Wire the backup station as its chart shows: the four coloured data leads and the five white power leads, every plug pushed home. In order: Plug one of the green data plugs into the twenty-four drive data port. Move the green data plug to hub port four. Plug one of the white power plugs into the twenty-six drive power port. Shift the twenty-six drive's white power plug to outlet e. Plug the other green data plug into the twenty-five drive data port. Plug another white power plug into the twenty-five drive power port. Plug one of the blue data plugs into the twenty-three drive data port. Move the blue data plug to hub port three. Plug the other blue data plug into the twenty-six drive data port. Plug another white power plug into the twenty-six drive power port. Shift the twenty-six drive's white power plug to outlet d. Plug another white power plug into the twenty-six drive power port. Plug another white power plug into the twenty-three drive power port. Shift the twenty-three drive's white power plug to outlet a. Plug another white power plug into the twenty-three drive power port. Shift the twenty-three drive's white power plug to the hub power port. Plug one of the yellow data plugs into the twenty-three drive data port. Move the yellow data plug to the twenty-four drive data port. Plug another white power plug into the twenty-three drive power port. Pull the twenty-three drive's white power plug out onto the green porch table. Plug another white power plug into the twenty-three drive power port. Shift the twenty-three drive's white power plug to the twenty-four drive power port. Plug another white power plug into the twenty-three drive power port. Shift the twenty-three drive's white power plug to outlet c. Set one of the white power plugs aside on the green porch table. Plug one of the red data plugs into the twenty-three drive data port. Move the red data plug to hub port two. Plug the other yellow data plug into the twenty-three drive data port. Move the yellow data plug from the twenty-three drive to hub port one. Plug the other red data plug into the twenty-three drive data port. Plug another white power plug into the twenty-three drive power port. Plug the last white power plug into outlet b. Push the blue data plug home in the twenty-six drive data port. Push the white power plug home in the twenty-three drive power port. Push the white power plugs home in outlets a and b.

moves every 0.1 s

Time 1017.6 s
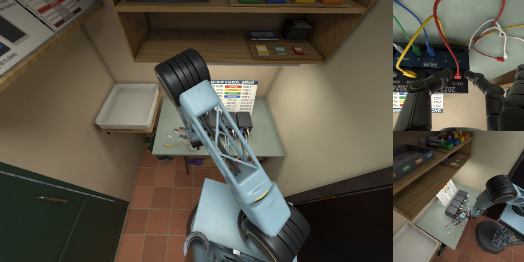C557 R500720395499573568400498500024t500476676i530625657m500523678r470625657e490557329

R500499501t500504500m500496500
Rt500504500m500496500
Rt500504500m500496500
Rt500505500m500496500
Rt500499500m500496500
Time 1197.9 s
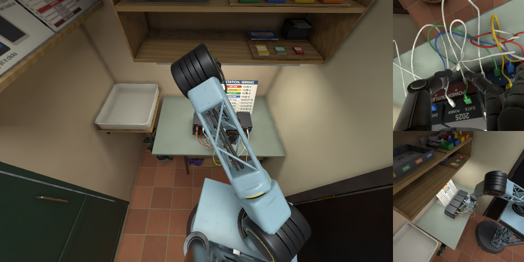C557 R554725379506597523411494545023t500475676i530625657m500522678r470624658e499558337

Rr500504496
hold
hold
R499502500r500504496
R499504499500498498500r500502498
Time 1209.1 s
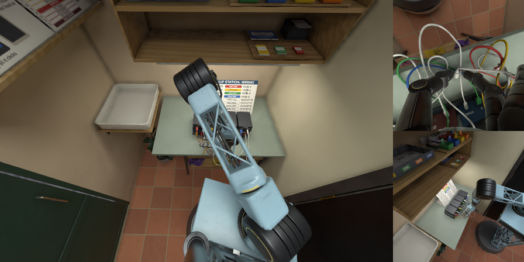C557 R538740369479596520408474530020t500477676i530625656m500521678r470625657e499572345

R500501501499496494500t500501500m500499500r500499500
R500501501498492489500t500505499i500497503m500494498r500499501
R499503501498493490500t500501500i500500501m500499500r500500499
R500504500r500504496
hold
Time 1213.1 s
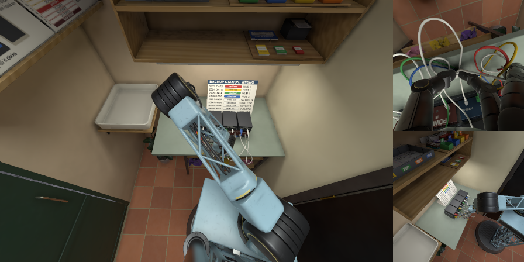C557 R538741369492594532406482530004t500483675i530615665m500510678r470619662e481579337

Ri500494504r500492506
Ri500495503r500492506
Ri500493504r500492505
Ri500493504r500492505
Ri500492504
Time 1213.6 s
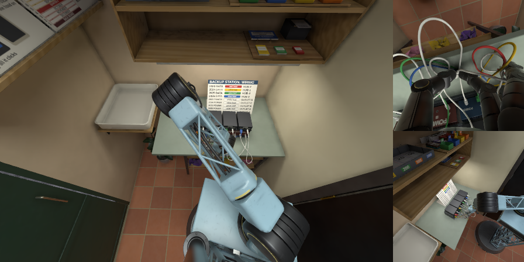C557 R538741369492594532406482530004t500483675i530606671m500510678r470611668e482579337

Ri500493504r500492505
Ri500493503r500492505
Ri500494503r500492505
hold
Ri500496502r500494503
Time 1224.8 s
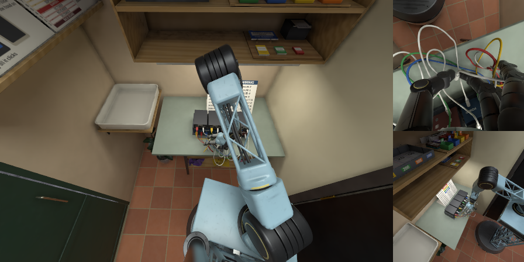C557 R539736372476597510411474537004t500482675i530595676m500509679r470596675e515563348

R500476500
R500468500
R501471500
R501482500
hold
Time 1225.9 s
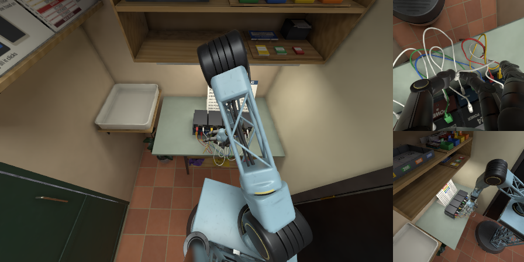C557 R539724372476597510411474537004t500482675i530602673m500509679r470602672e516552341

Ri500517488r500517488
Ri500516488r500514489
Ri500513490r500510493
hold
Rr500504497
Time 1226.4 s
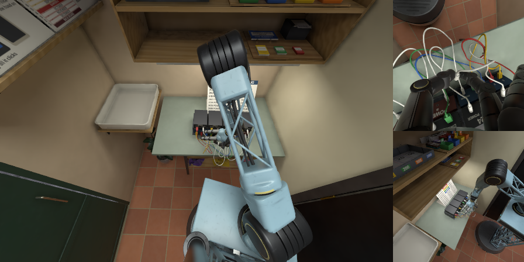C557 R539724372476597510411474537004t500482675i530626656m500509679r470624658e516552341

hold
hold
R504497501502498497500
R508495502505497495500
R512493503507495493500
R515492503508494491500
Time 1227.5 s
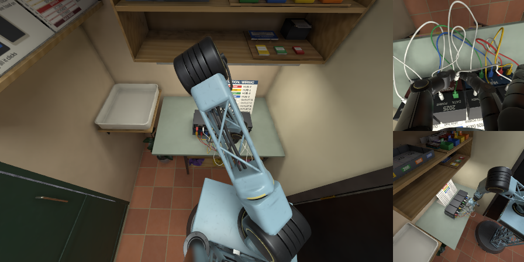C557 R553719375495595531402489517004t500482675i530625657m500509679r470626656e500555335

R525506502515492489500
R522510504516492489500e459557506
R520515506515492489500e471558511
R515519509513493491500
R510521512510495494500
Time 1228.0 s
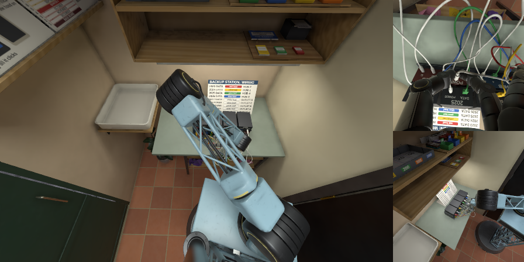C557 R563725378505585553400505502004t500482675i530625657m500509679r470626656e484580339

R505521513506497497500
R503519512
R503516511
R502513510
R501510509
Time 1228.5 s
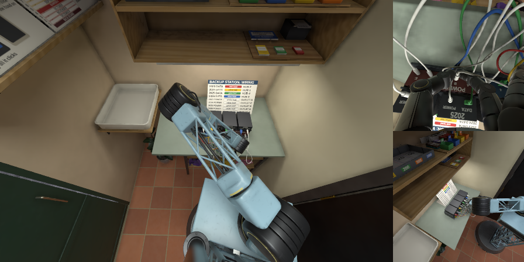C557 R565734385506582557400507500004t500482675i530625657m500509679r470626655e482594343

R501508506
R501504503
R501502501
hold
hold
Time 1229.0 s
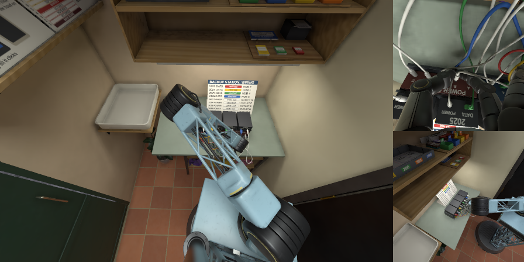C557 R565736386505582558400507500004t500482675i530625657m500509679r470627655e483596344

hold
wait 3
R501501504500499500500
R501502509
R502503512500498500500
R501503512500498499500
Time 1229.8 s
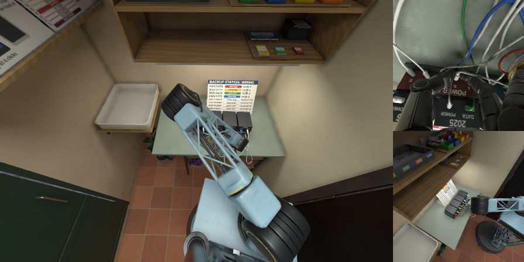C557 R566736389504582558400507498004t500482675i530625657m500509679r470627655e484596346

R501504511499498499500
R501504510499498500500
R501502507
R501501504
hold
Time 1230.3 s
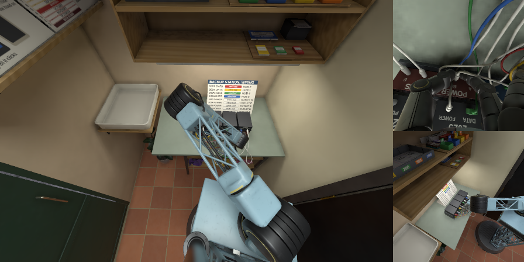C557 R566738393502582557400507495004t500482675i530625657m500509679r470627655e486597347

hold
hold
hold
R501501504
R501501506
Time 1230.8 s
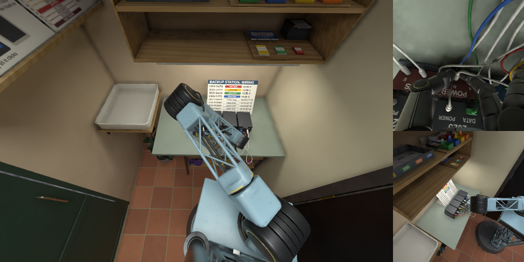C557 R566738393502582557400507495004t500482675i530625657m500509679r470627655e486597347

R501501507
R501501507
R501501507
R501501508
hold
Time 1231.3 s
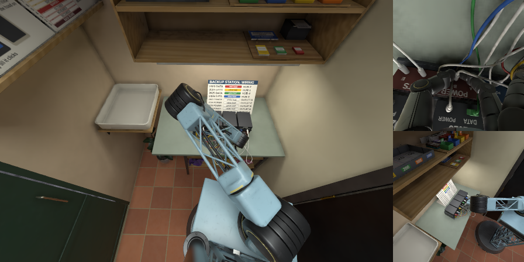C557 R566738395502582558400507494004t500482675i530625657m500509679r470628654e487597348

hold
hold
R500500507
R500501509499501500500
R500501511500500500500
R500501511502500500500
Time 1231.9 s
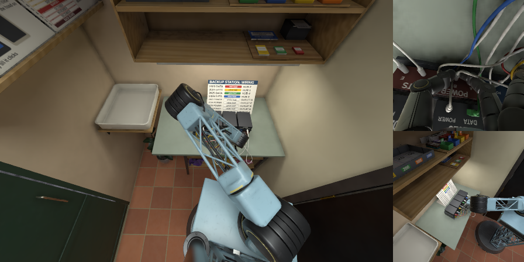C557 R566738396502581558401508493004t500482675i530625657m500509679r470628654e487598348

R500501511
R500501511501501500500
hold
R500501510
hold
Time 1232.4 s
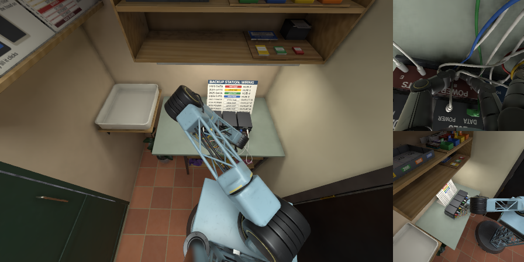C557 R566738396502580560401508493004t500482675i530625657m500509679r470628654e486600348

hold
R500501511
R500501513501501501500e501502501
R500501515502501501500
R500502515503501501500
R499501515
R499501515501502500500
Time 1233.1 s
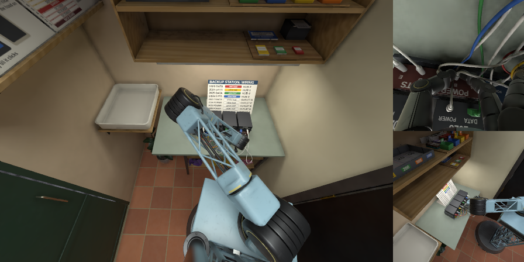C557 R566738397501578563401507492004t500482674i530625656m500509679r470628653e486602349

R499502516
R500501501500500500500
hold
hold
hold
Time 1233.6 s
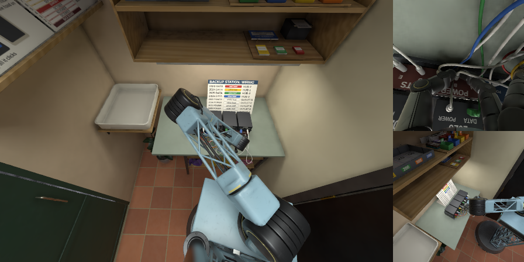C557 R566738396501577564401508492004t500482675i530625656m500509679r470628654e485603348

hold
hold
R500501500
R500501498
hold
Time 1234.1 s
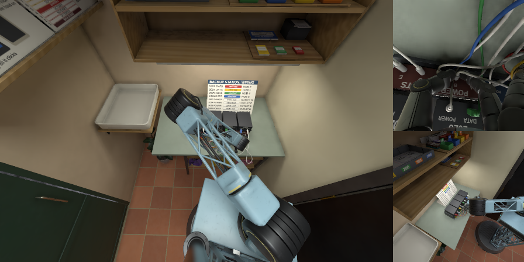C557 R566738396501577564401508492004t500482675i530625656m500509679r470628654e485603348

hold
hold
Rt500500502i500499500m500503498r500497503
Rt500496502m500514499r500496504
Rt500495502i500500499m500516498r500496504
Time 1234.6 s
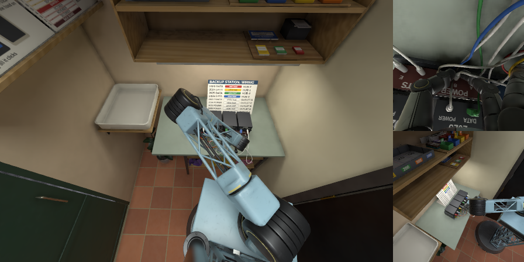C557 R566738396501577564401507492011t500480676i530622659m500514677r470626655e485603348

Rt500495501i500504496m500514499r500496504
R500501500t500495500m500512500r500496504
Ri500506494m500511501
Ri500506494m500509502
Ri500506493
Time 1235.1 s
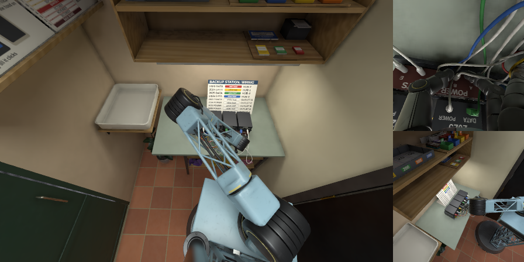C557 R566738395500577564401507492023t500477676i530624658m500523676r470624658e485603348

R500500500m500505503r500498501
R500498499i500505494m500504503
R500495495i500505493m500503503
R500492491i500507491m500502502r500501499
R500487486i500508490m500499501r500502498
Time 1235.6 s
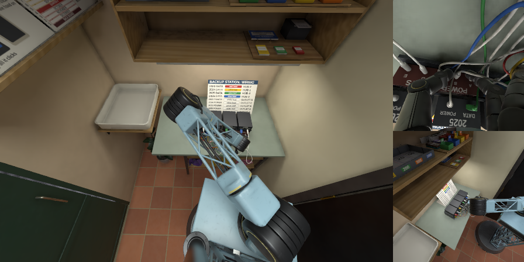C557 R566735393501577563401508492028t500476676i530626656m500526679r470622659e485601347

R499483481t500501500m500497500r500503498
R499481479t500502500i500502498m500496500
R499482479i500500501
R500478481497500500500i500499501m500497499e499477491
R500469483494500501500i500498502m500497499e504458488
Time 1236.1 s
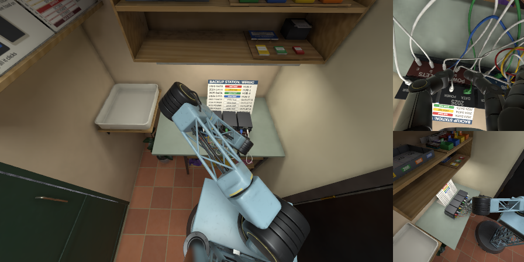C557 R566725382502579561401508493022t500477676i530626655m500522679r470624658e483592343

R500461487490499501500r500501499e506445482
R500459492487500501500e502445475
R500463497485500501500e503449475
R500470499484500501500e514449480
R501476501485500501500
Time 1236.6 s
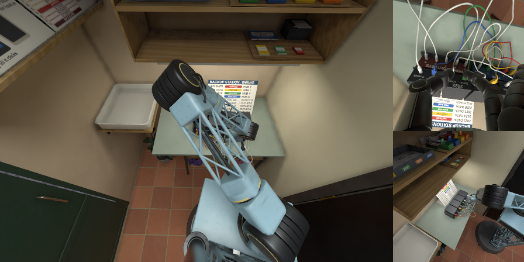C557 R566708379499591542400503491020t500477676i530625657m500520679r470625657e486566333

R502485502490500500500
hold
hold
hold
R507501502503501503500t500499500m500501500
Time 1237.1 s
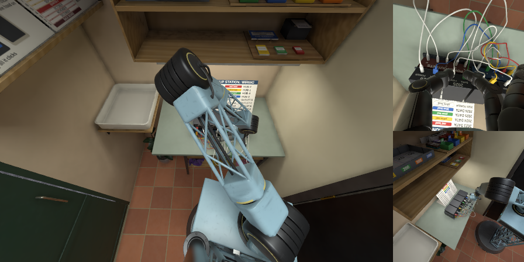C557 R566705379499593537400503491020t500477676i530625657m500520679r470625657e490558330

R514502503508502506500
R522504506514504508500
R527506507518505508500t500499500
R527510508519507504500
R526514507518508500500e508547530
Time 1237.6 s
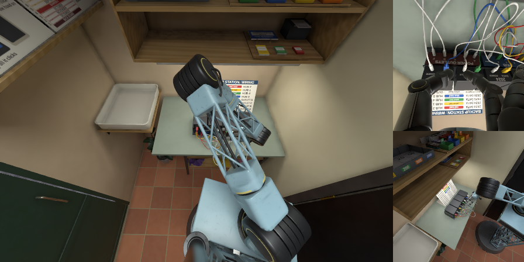C557 R577708383495580559400494499022t500476676i530625657m500521679r470625657e499569344

R523515508514506498500e504545525
R520514508509504498500e506536519
R514514510
R506514510
R501509506501500500500
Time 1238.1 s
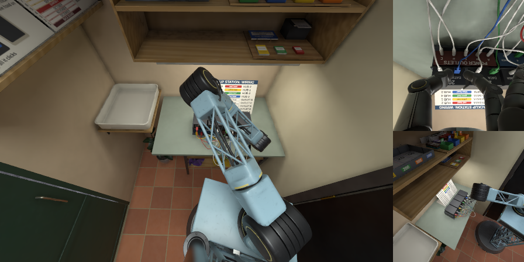C557 R584715388499574568400496504022t500476676i530625657m500521679r470625657e502584352

hold
hold
hold
hold
R501506502
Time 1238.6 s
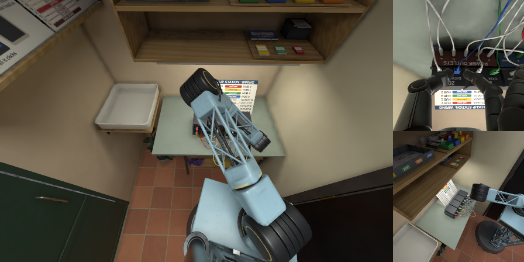C557 R584715388499573568400496504022t500476676i530625657m500521679r470625657e502585353

R501512504500499499500
R501513503
R500509501
R500504500
R500502500
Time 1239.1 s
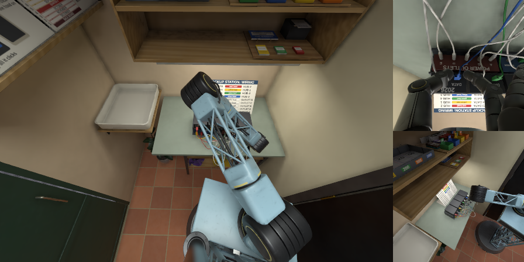C557 R584720389500573568400497503022t500476676i530625657m500521679r470625657e502590355

hold
hold
Rt500502500m500497500
Rt500505500m500494500
hold
Rt500505500m500495500
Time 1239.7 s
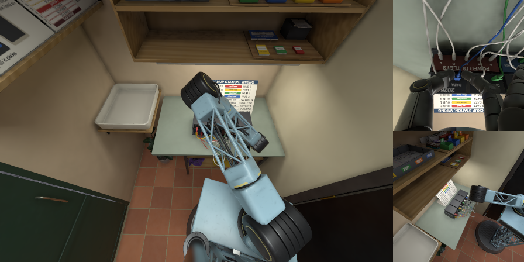C557 R584720389499573568400497503013t500480676i530625657m500516679r470625657e502590355

Rt500504499i500499500m500494498r500499501
Rt500508497i500496503m500487495r500495504
Rt500502500i500500499m500500499r500500499
Rm500503501r500501499
Rt500499501i500503498m500506502
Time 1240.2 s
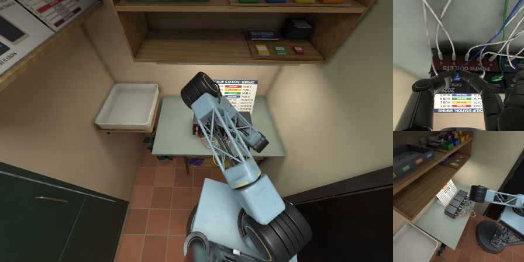C557 R584720389499573568400497503006t500484676i530623657m500513677r470624657e502590355

R500500501500500501500
R501500502m500501500
R501500503
R501499503501501500500
R501499503
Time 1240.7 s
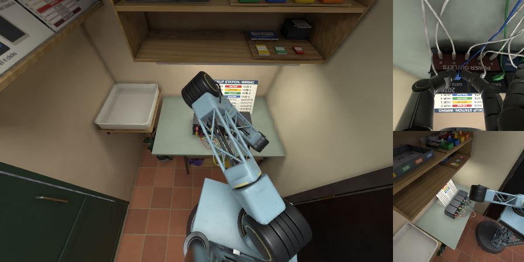C557 R585720390499573569400496504008t500483676i530625657m500514678r470625657e503590355

R501500504500500500500
R502500504
R501500505
R501500505
R501500506m500499500
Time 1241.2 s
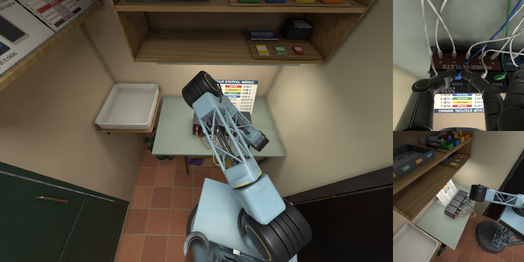C557 R585720392499573568400496503010t500483676i530625657m500517678r470625657e504590355

R502500506
R502500507t500504499i500498501m500493498r500498502
Rt500507497i500495505m500487495r500493506
Rt500510496i500492506m500483493
Rt500510496i500492506m500483494r500492506
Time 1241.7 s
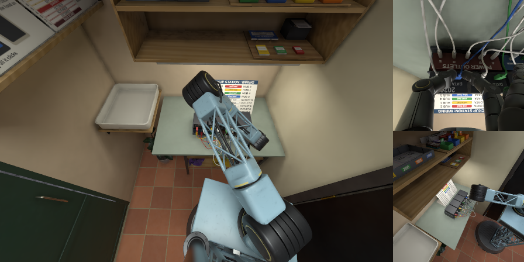C557 R585720393499573568400496503009t500484675i530619662m500516677r470619662e504590356

Rt500511496i500492506m500481493r500492506
Rt500513495i500492506m500479492r500492506
Ri500492505r500492505
Rt500509496i500495503m500484494r500495503
R502500502501501500500t500503499i500502499m500494498r500501499
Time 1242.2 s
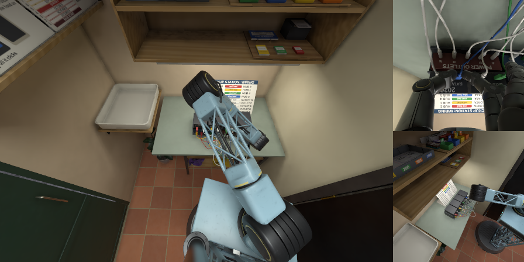C557 R585720392499573568400496503008t500485675i530608669m500516677r470608669e504590356

R502500500t500499500i500506496m500500501r500506496
R502500499t500499500m500501500
R502500500t500499500e496504500
Rt500498500m500500499e496504500
Rt500496500m500502500
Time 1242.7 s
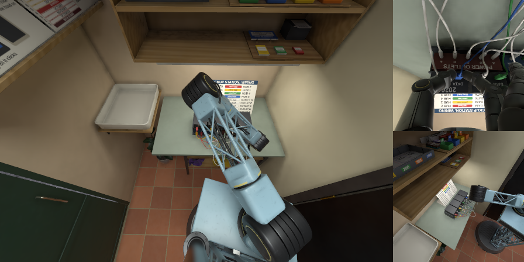C557 R585720392499573568400496503012t500483675i530614665m500519677r470614666e503591355

R501500501501501500500m500503500
R501500500
R499499496
R498497493500500499500
R499494494t500498500i500502498r500503498
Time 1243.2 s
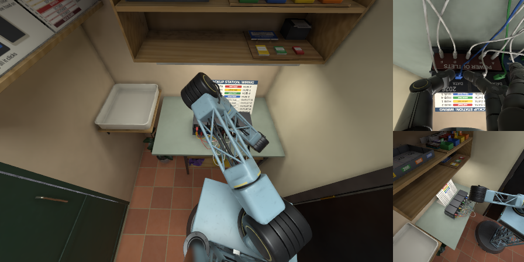C557 R585720390500572569400497504018t500480676i530614665m500521678r470614665e502591355

R500489497i500506495m500499500r500506495
R500482495t500498500i500508494r500508494
R500475491t500498500r500507494
R499472488i500505497r500505496
R499472488i500503498
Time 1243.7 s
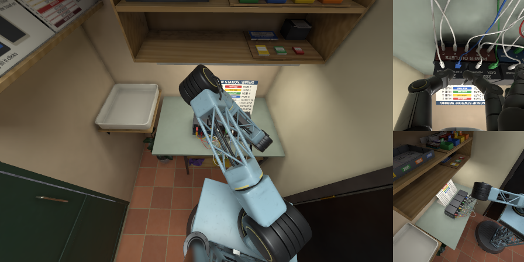C557 R585709386500572569400497504020t500477676i530623658m500521677r470623658e502581351

R499473488r500502498
R499475489e498475487
R500484493e498485492
Re499495497
hold
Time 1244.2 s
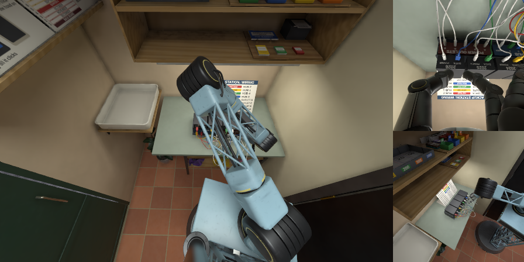C557 R585700382500572569400497504020t500477676i530625657m500521677r470624657e501572346

R500500500
hold
hold
R492500501501499503500t500499500m500501500
R482500502501498507500
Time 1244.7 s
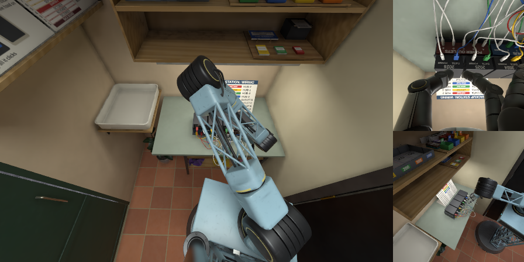C557 R582700382498572569400494503021t500477676i530624657m500521677r470624657e502571346

R473500503502498510500
R467501504503498510500e500494497
R461501507503498510500e494495494
R456500509503497509500e490493491
R454499509502498507500e484491485
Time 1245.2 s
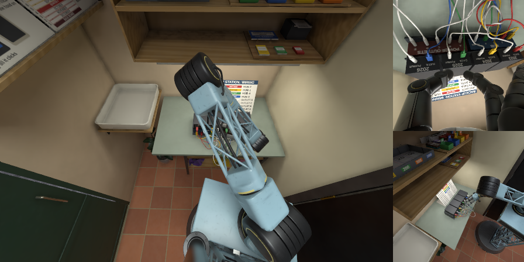C557 R563701386484567572403478499022t500476676i530624657m500521678r470624657e500567344

R453500507501498505500e477491480
R452500505
R453502502500500499500
R453504499499501496500
R452505498498501494500e458493457
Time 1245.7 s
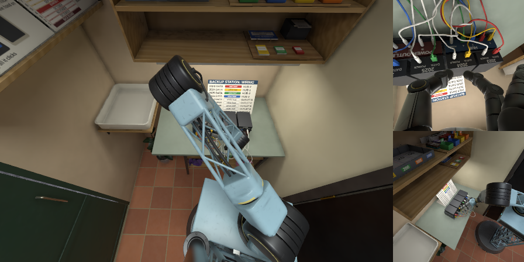C557 R539702387484568572402478499022t500476676i530624657m500521678r470624657e485562330

R452508499498501492500e456497454
R453512500497502491500e456501452
R457515503497502490500
R462516507497502490500
R469517509498502492500
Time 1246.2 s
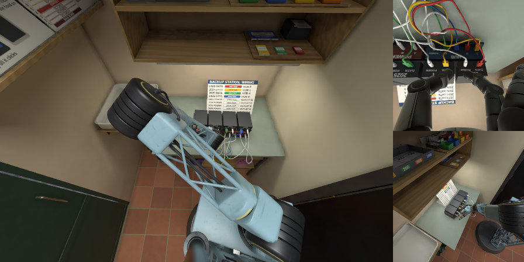C557 R517709389496573568400493502022t500476676i530624657m500522678r470625657e465563308

R476516510499502495500
R487516510
R495514509
R500509507
hold
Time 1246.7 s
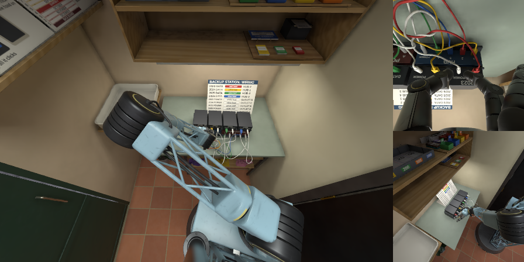C557 R512715393500573568400496504022t500476676i530624657m500522678r470625657e459571306

hold
hold
hold
R500506501
R499513502
R499514502
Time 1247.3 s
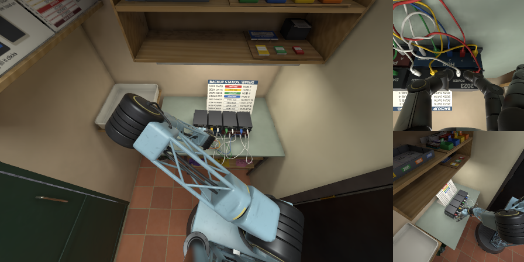C557 R512718394500573568400496503022t500476676i530624657m500522678r470625657e459573307

R500510500
R501505499
hold
hold
hold
Rt500501500
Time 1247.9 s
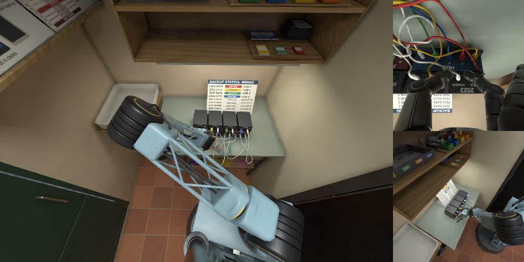C557 R512720394499573568400496503022t500476676i530624657m500522678r470625657e458576308

Rt500504500m500496500
hold
Rt500504500
Rt500504500m500496500
Rt500504500m500496500
Rt500504500
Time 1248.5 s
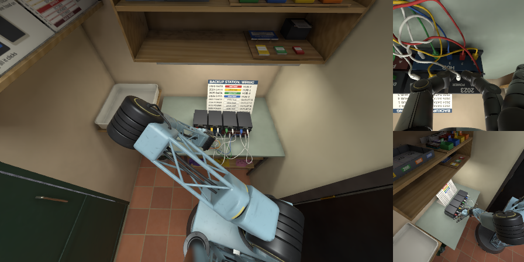C557 R512720394500573568400496503012t500481676i530624657m500516678r470625657e458576308

Rt500505500m500496500
Rm500496500
Rt500505500
Rt500505500m500496500
Rt500505500m500501500
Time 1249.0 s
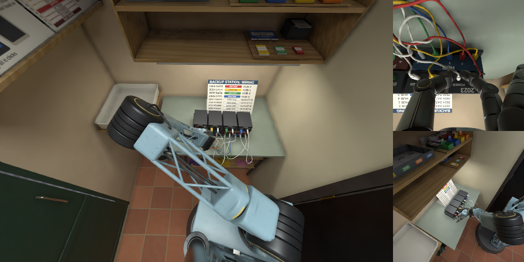C557 R512720394500573568400496503003t500486676i530624657m500512678r470625657e458576308

Rt500506500
Rt500506500
Rt500507499m500499500
Rt500506497m500492497r500500501
Rt500513493i500496503m500479491r500495504
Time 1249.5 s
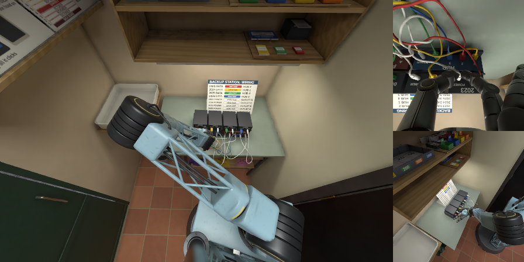C557 R512720394500573568400496503002t500490677i530624657m500515679r470625657e458576308

Rt500520489i500493506m500469484r500493506
Rt500518491i500492507m500473487r500493506
Ri500492506r500492506
Rt500519491i500492506m500472487r500492506
Rt500519490i500492506m500471486r500492506
